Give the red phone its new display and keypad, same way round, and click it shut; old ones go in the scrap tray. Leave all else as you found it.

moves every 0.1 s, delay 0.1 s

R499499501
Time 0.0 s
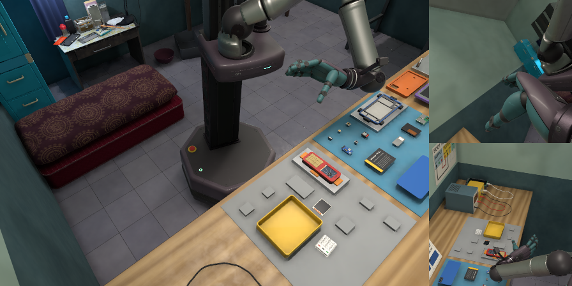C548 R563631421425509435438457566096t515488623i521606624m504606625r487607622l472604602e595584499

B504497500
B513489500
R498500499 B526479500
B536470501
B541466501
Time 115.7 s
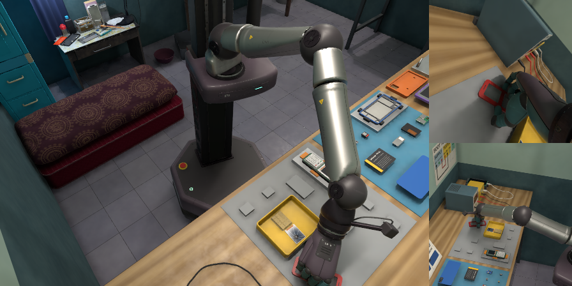C548 R558686308500600500455500411026t516518606i516575607m507544573r491540565l479539558e563597414

hold
Rt501505499i501495499m500500499r500500498
Ri501494499m500500499r500500498l501501499
hold
Rt500507499i501493499m500500498l500501499
R499497500
R499493501t500509498i501492498m500500498r500501498l500500499
R499486502500501499500i501491497
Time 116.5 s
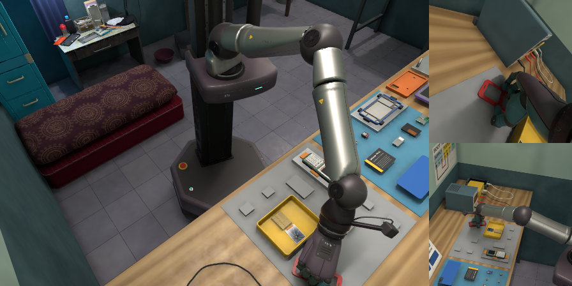C548 R558686308500600500455500411026t516518607i516575608m507544569r490541561l478540556e563597414

R500479505t500510498i501490497m500500499l501500499
R503473514500503500500t501511497m500500499r500500499l500500499
R507470528500504500500i502489496m500500498r500500499
R511473544500506500500
R514480557500509500500t501513496i502487495r500501499l501501499
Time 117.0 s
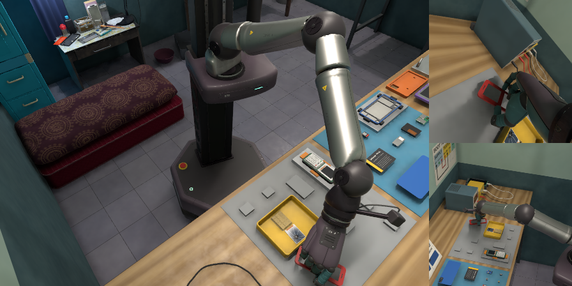C548 R560676315500600500451500413026t517519607i516575608m507544566r490542559l478540554e565589422

R516488564500511500500
R517494568501512500500
R517497569501513500500t500514496i502486495m500501499r500500498l500500499
R517499569501513501500t500515495i503485494m500501498
R517500569501514501500
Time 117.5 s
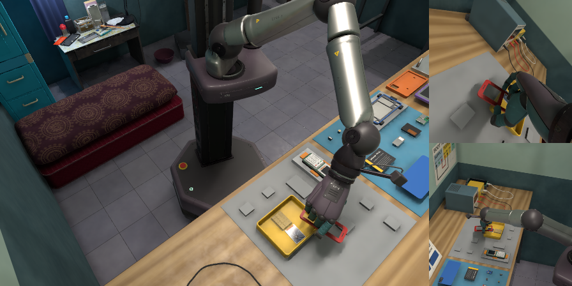C548 R566673338501600500440500420026t517519607i516575608m507544565r490542558l479541553e573582439

R518500569500514501500t500516495i503484494l500501499e520499557
R517499570500513500500e516499558
R518499570500512500500e512499558
R517499567501511500500t501517494i502483493m500500499r499501499l500500499
R516500562501509500500
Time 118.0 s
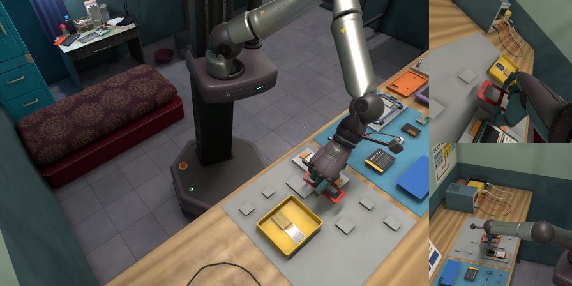C548 R573673368500600500426500433026t517519607i517575608m507545564r490542557l478542552e580580466

R512502552501507501500
R509504540
R506507527
R503509515
R501509507
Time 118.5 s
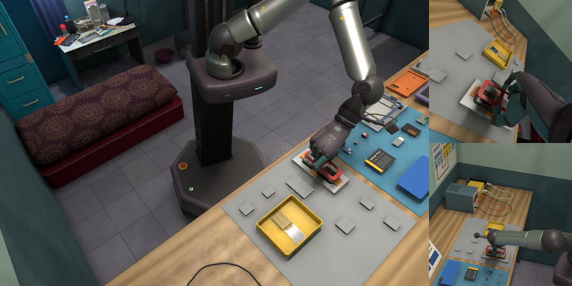C548 R577675383499600500422500438026t517519607i516575608m507545563r489543556l478542551e581580478

hold
hold
hold
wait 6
R499501501496499497500
R499503502494498495500
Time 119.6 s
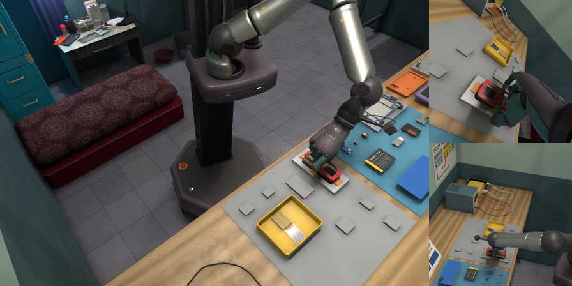C548 R577677383499600500422500438026t517519607i516575608m507545563r489543556l478542551e581581478

R498503502494498495500
R499502502496498497500
hold
hold
hold
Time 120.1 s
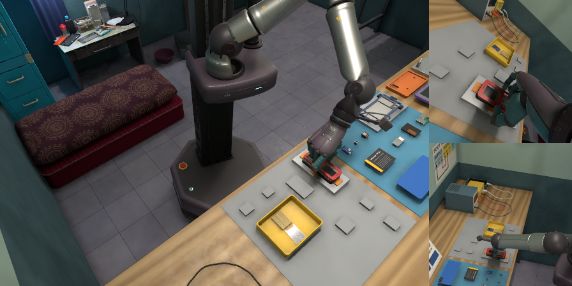C548 R578678383504600495423500436026t517519607i516575608m507545563r489543556l478542551e581581481

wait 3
Rt499517494i503483494
hold
hold
R498500500
hold
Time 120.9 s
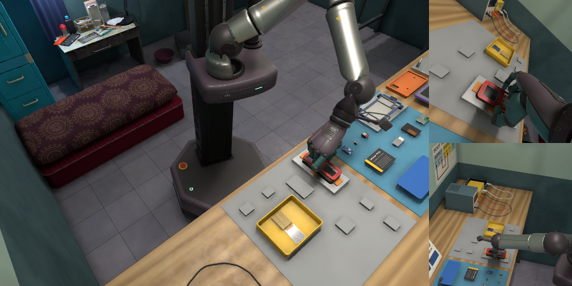C548 R578678384504600495423499436026t516519607i517575608m507545563r489543556l478542551e581581481

R498502500
R499504500
R499505500
R499505500
R499504501
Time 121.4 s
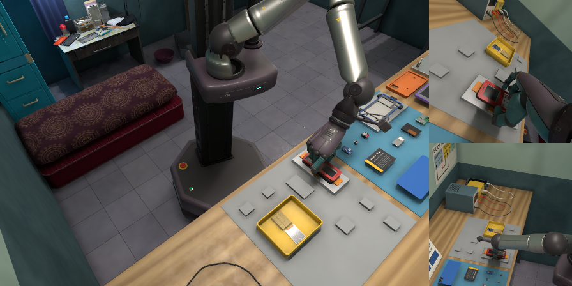C548 R577679383504600495423499436026t515519607i517575608m507545563r489543556l478542551e582581480

R499504501
hold
R499504501
hold
Rt502516495
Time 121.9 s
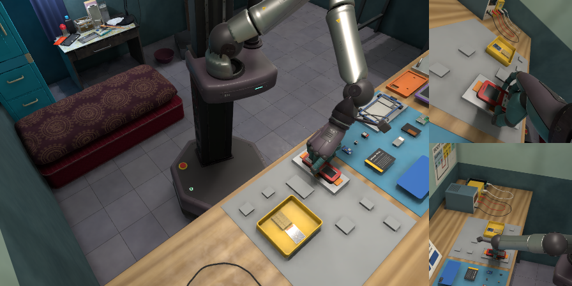C548 R577680383504600494423500436026t515520606i517576608m507545563r489543556l478542551e582582480

R498502501
R498501501
R498500500
R499500500
hold
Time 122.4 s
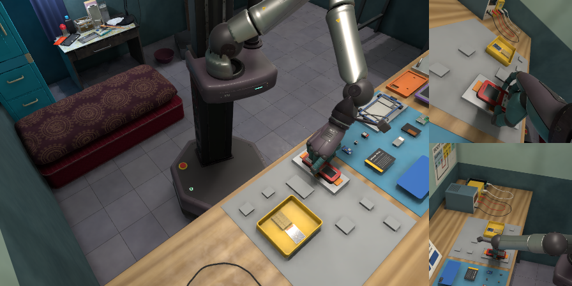C548 R577680383504600495423500436026t516519607i517576608m507545563r489543556l478542551e582582480

hold
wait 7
R499497501498502499500
R499494501497503499500
R500491501496503499500
R500489501
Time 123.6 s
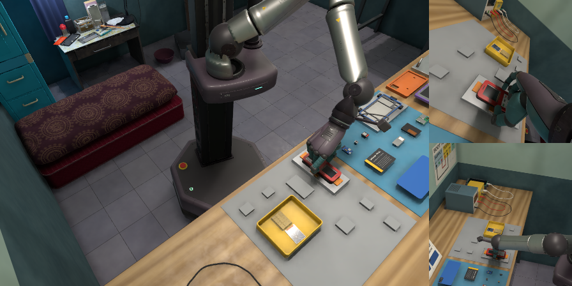C548 R577679383505600492422499437026t517519607i517576608m507545563r489543556l478542551e582582482

hold
hold
hold
R499498500
hold
hold
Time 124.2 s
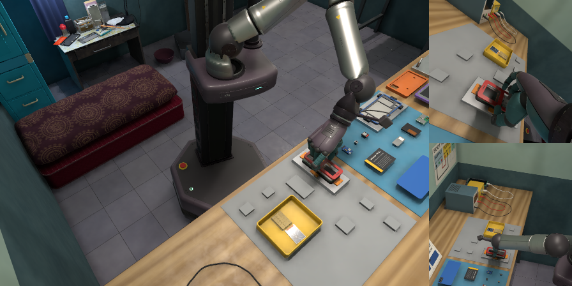C548 R578677383505599491422498438026t517519607i517576608m507545563r489543556l478542551e581581483

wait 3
R498502501501500500500
R498505501501500501500
R498505501
R498503501501500501500
hold
